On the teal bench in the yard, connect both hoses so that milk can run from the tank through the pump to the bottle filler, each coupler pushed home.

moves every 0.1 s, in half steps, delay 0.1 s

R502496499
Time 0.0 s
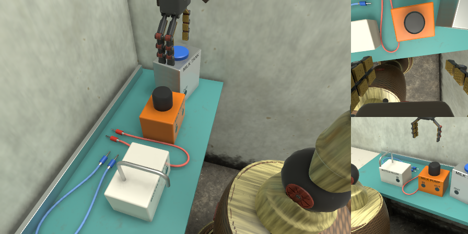C548 R501585398501600500538500592132e563496316

B498498500
B493492500
B485484500
B478477500
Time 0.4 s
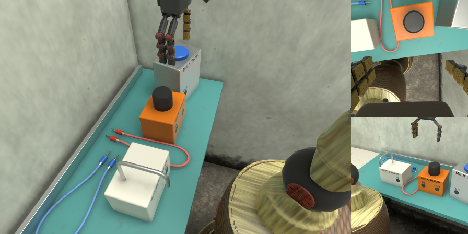C548 R502585398501600500538499592132e565495317

R512498504 B472470500
B468465500
B465462500
B464461500
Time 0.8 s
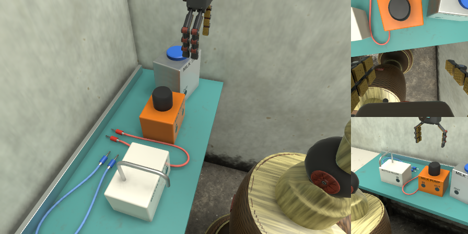C548 R520585406501600500539500592132e580495323

B464462500
B466464500
B470468500
B475474500
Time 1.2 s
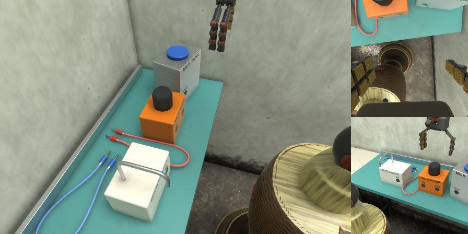C548 R539585415501600500538500592132e599496333

B482481500
B489489500
hold
hold
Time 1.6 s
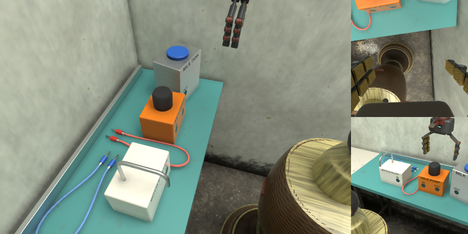C548 R548585419501600500538500592132e610496338

hold
hold
hold
hold
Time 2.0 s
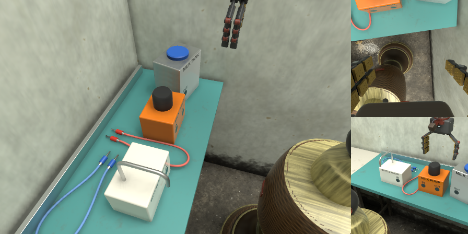C548 R547585419501600500538500592132e610496337

hold
hold
R485506493500500500460
R468518488501500502460
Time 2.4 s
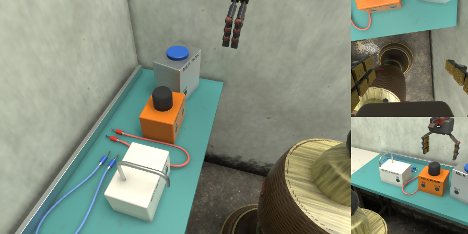C548 R548585419501600500538500592132e610496337

R444532485502500503460
R426540481
R409546478501500504500
R400550475502500506460
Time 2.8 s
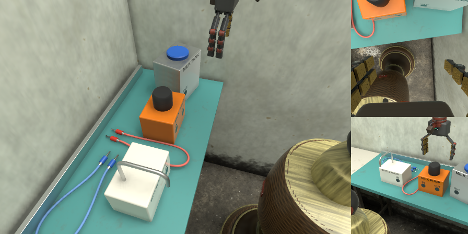C548 R535593416500600501539499592126e605497341

R397550474501500509460
R396548473501500509460
R395546475503500508460
R394544476503500508460
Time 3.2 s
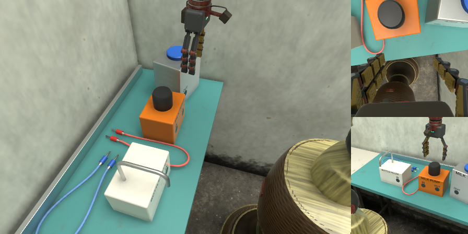C548 R512604411496600502539500592091e594500346

R391542476503500508460
R391542476501500509460
R394544476501500509463
R396546477
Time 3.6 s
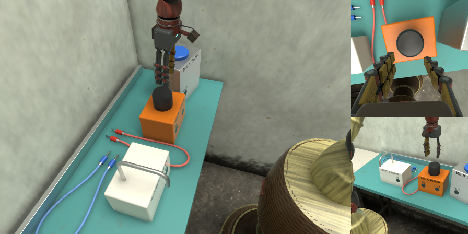C548 R489614406493600504539500592054e580506351

R397550474503500508500
R400556475503500508500
R406562473503500508500
R410568472503500508500
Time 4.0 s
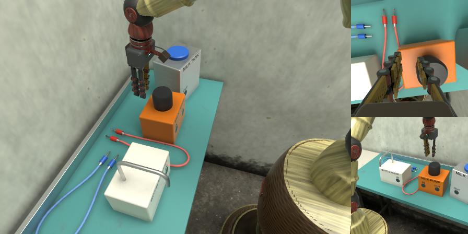C548 R467625401489599505540499592031e564515354

R415574472501500509500
R419578474501500509500
R423582473503500508500
R427584472503500508500
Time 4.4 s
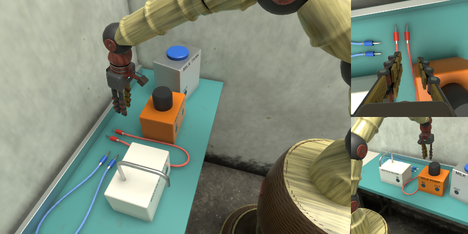C548 R449642395485599507540500592031e549526355

R437582476503500508500
R447574480503500508500
R465556488
R480538492502500506500
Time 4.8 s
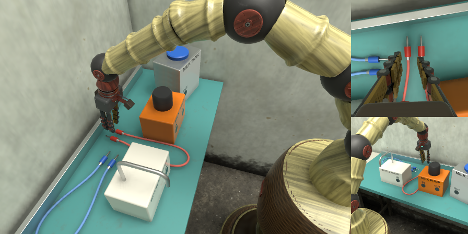C548 R436659390482598508540499592031e537539354

R493518497
hold
hold
hold
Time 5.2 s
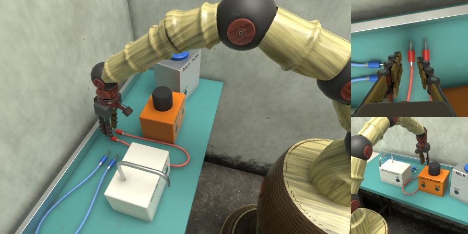C548 R434663389480598509540499592031e535542354

hold
hold
R504494502
R504492502
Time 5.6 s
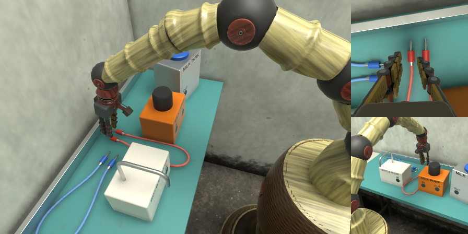C548 R434663389480598509540500592031e535542354

hold
hold
hold
R506506501
R508516502
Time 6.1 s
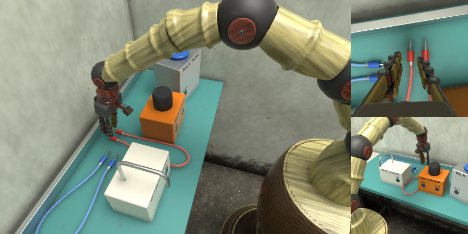C548 R434663390480598509540500592031e535542354

R510530500
R508538502
R506544501
R506544501
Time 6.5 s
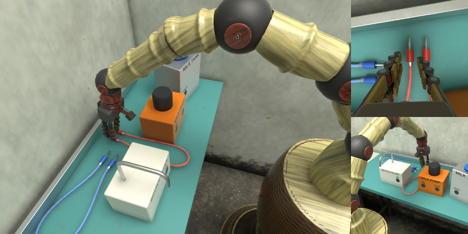C548 R435670390480598509540500592031e534545354

R506540501
R506532501
R503522501
R503514501
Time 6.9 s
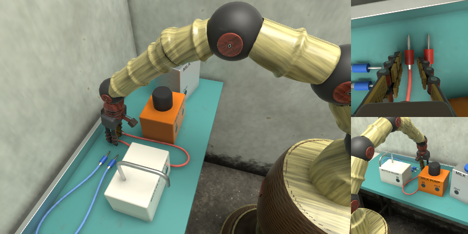C548 R436679390480598509540500592031e531549355

R503506501
R503502501
hold
R503502501500500500469
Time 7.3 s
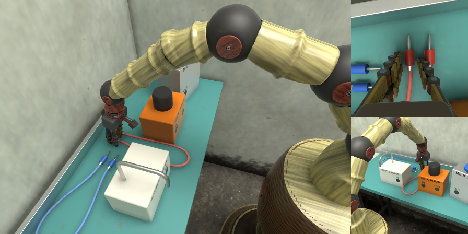C548 R436680390480598509540500592031e531551356

hold
hold
hold
hold
hold
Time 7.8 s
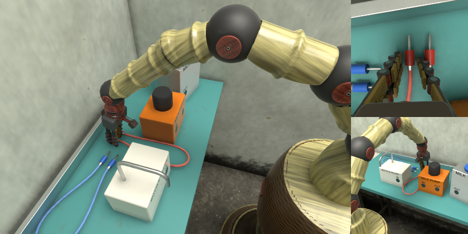C548 R436680390480598508540500592029e531551356

hold
hold
hold
hold
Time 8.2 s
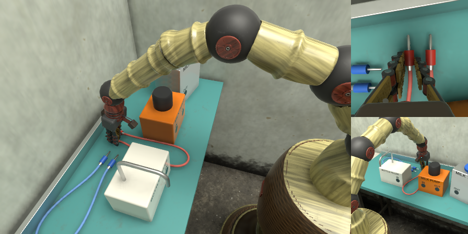C548 R435680389480598508540500592019e531551356

hold
hold
R506484501
R508464502
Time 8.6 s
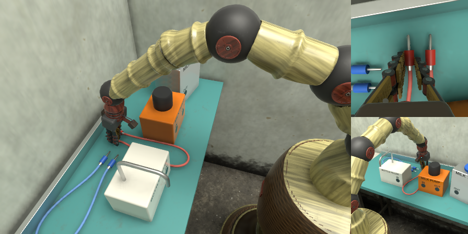C548 R435680389480598509540500592019e531551356

R510436498
R519418492
R529408489500502500500
R541408486499504498500
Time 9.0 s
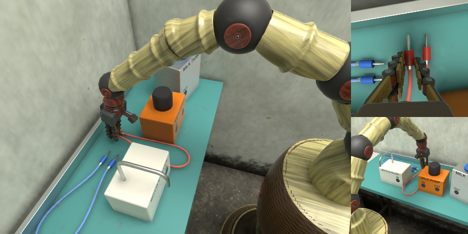C548 R437669389480597509540500592019e535543354

R551412486
R560416488499504498500
R568422492499504498500
R573424493499504498500
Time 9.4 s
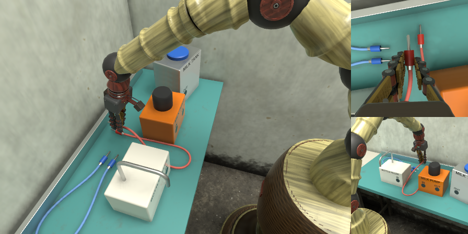C548 R447651386480597510542500591019e547529350

R579430499498504497500
R583436503498504497500
R585442510499504498500
R586444516499504498500
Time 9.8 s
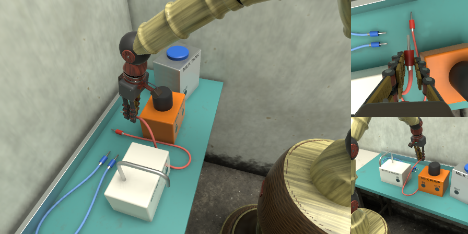C548 R463637385480598510545500590019e562516347

R590448521
R590454525501502497500
R591462529501504497500
R593468535
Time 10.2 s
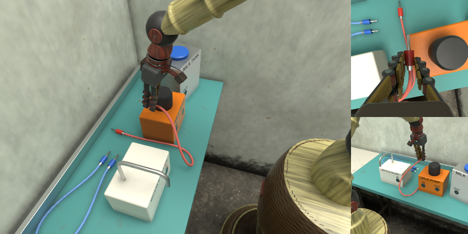C548 R481627389480598510546500589019e578507344

R593476540499504498500
R592486545
R590500549501504497500
R588512553
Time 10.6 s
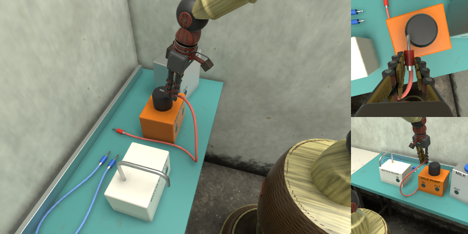C548 R500622396481598510548501588019e591502342

R582528555501502497500
R574540558
R564554558502502499500
R557562558502504499500
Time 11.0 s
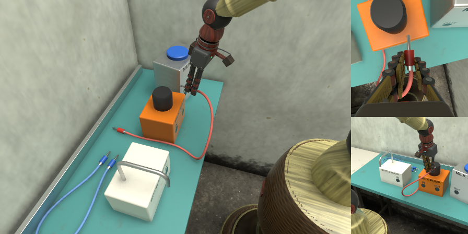C548 R517627407482598510550501587019e597502344

R550568555
R543572555
R535576554
R529580553502502499500
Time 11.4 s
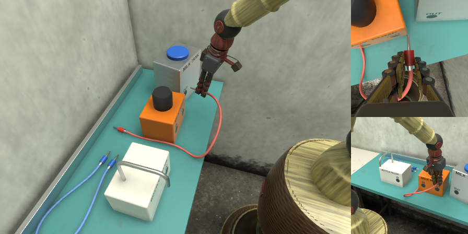C548 R527642419482598510551501586019e594506353

R521580551
R511576551
R502566545
R495554538
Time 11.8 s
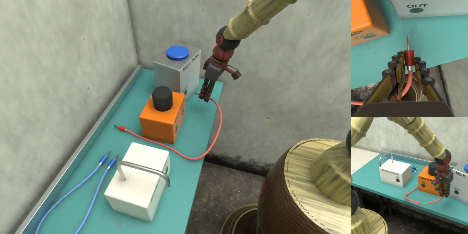C548 R532658430483598510552501586019e588514366

R487536526
R484520519
R488506508
hold
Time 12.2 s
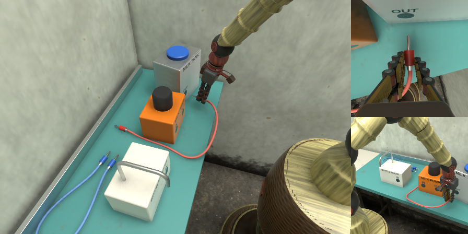C548 R529668437483598510552500586019e583521374

hold
hold
hold
hold
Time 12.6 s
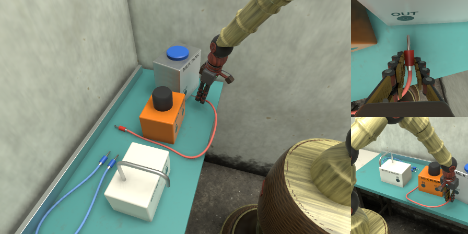C548 R529668437483598510552500586019e582521375

R501496494
R500496493
hold
hold
hold
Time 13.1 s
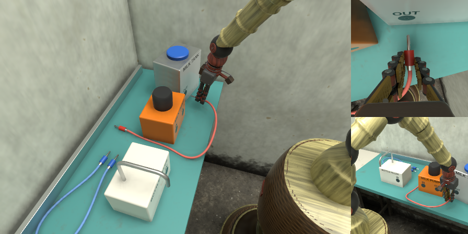C548 R528668437483598510552500586019e582521374

R497496499500502500500
R494494502
R488492504
R483492504
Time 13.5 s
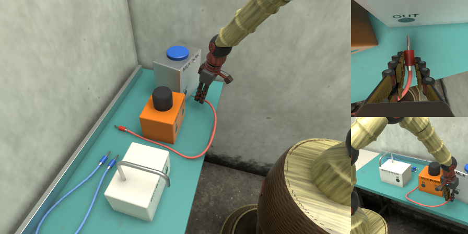C548 R527668437483598510552500585019e582521375

R480492506
R480494509
R480494509
R483496507
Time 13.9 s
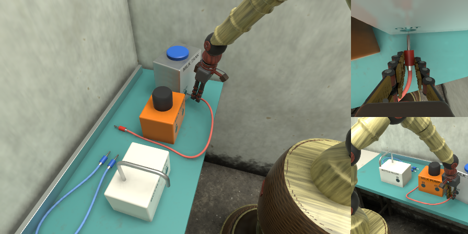C548 R523667439483598510552500585019e580522376

R487494506
R494496502
R496494501
hold
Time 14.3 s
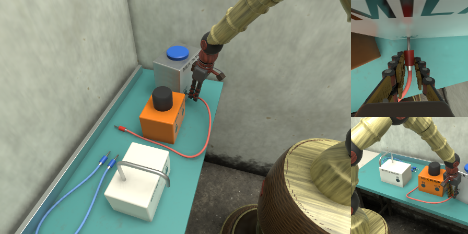C548 R521667441483598510553500585019e578523377

hold
R493496500
R486496505
R481494508
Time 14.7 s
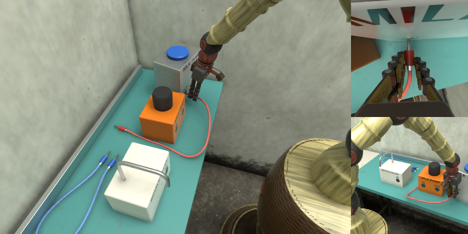C548 R520667441483598510553500585019e578524377

R480496509
R476496512
R476494512502500503500
R473494514505500507500
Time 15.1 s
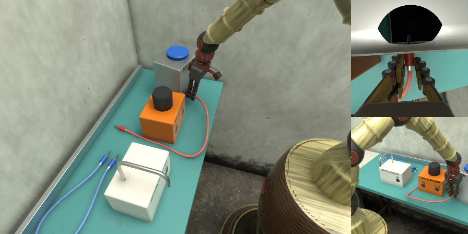C548 R518667443484598510553500585019e576525378

R470494516506500508500
R475492513
R481492508505500507500
hold
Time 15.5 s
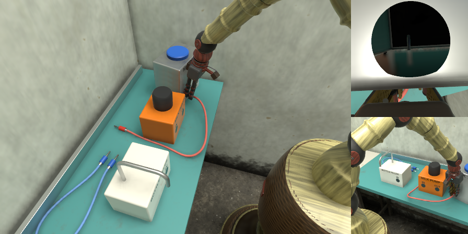C548 R516667444483598510552500585019e575526379

R485492506
hold
R490494502502500503500
R496494501500500500500
R502496496
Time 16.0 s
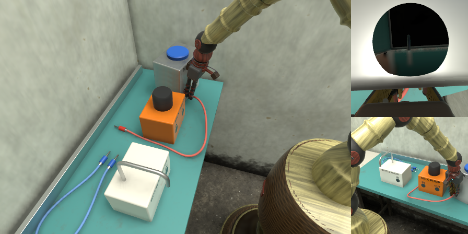C548 R515667444483598511553500585019e575526379

R508498494
R510498493
hold
hold
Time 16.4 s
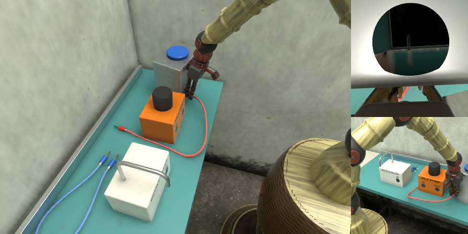C548 R516667444482598511552500585019e575526379

R504498495
R502498496500502500516
R501498497
hold
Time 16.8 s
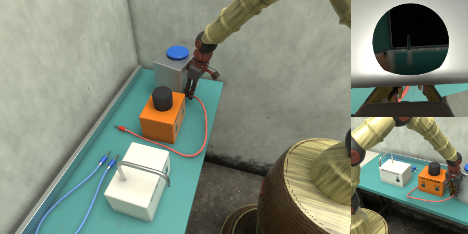C548 R516667444482598511552500585019e575526379

hold
hold
hold
R502496499500500500500
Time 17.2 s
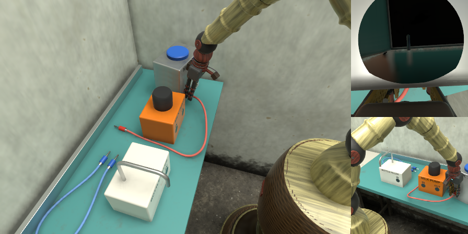C548 R516668444483598511553500585033e575526379

hold
hold
hold
R504476495
R506454491
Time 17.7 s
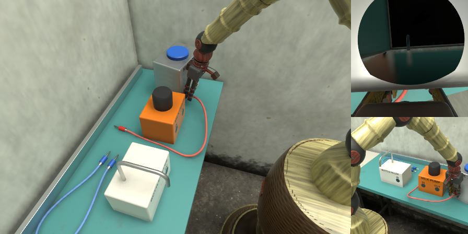C548 R516668444483598511553500585035e575526379

R509428482500498500500
R511412470499498498496
R508398458498496497500
R498396445497494495500
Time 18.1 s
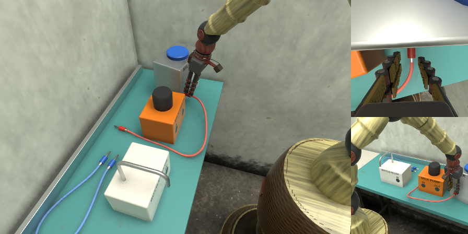C548 R517655441483598511552500585035e580519372

R481396438497494495500
R464400437495494493500
R444406447
R426416456497496495500
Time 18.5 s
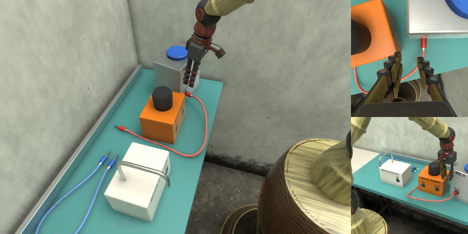C548 R514634430485599508549500587031e586509360

R411430462
R400444467498496497500
R392468470498496497500
R387492471497496499500
